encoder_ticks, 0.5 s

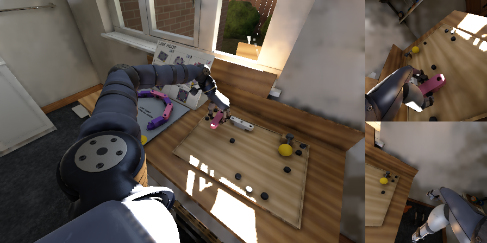R joints 111 36 -80 112 79 -96 74, 500 -97 1061, 0 0 -100, 100 0 0, 96, tips 15 -12 123, 21 106 124, 4 106 125, -13 107 122, -28 104 102. L joints 83 72 -93 78 125 -63 -70, 527 416 802, 0 0 -100, -42 91 0, 33, tips 15 -21 124, 24 -70 126, 6 -70 125, -10 -42 56, -22 -42 51. Torso joints 567. Head 56 43. Camera 97 69 1284, 41 60 -69, 83 -56 0
3315,2459,1142,3319,2944,961,2890,96,15,-12,123,21,106,124,4,106,125,-13,107,122,-28,104,102,2989,2866,991,2940,3471,1328,1246,33,15,-21,124,24,-70,126,6,-70,125,-10,-42,56,-22,-42,51,567,2683,2540

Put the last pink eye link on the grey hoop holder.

3315,2459,1142,3318,2943,961,2888,96,15,-12,123,21,106,124,4,106,125,-13,107,122,-28,104,102,2994,3047,1000,3054,3373,1447,1510,19,16,-36,121,23,-62,124,6,-63,122,-10,-42,56,-21,-42,51,567,2681,2540
